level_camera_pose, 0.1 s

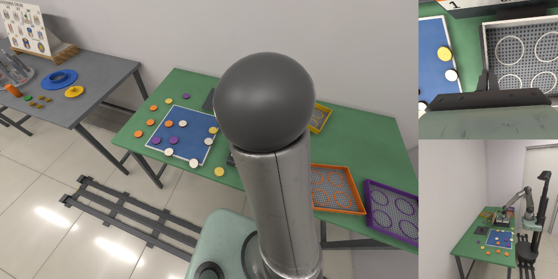R 128 587 420, 6 99 14, 93 0 -36, 3. Base. Camera 688, 0 83 56, 100 0 0
R532647355506599514593500464003 B500500500

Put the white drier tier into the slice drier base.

R532648355506599514593499464000
